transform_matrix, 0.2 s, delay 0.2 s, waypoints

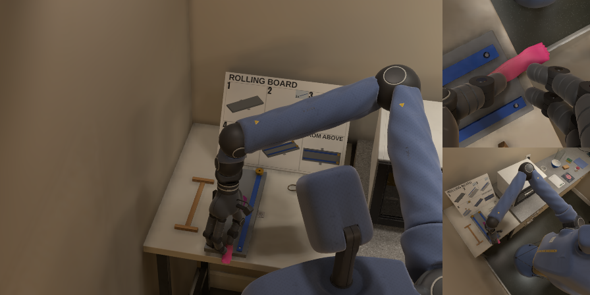R 586 157 46, -19 7 -98, -65 74 17, 21, tips 0 -23 176, 15 21 178, -15 21 178. Base. Camera -790 327 1527, 77 -9 -63, -12 -99 0
matrix: -0.741 -0.646 -0.185 0.586 -0.665 0.744 0.067 0.157 0.095 0.173 -0.980 0.046; gripper: 0.021; thumb: 0.000 -0.023 0.176; index: 0.015 0.021 0.178; middle: -0.015 0.021 0.178
base: 0.000 0.000 0.000

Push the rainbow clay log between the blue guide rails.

matrix: -0.748 -0.660 0.067 0.581 -0.663 0.749 -0.017 0.159 -0.039 -0.057 -0.998 0.042; gripper: 0.022; thumb: 0.000 -0.024 0.176; middle: -0.015 0.022 0.178
base: 0.000 0.000 -0.001
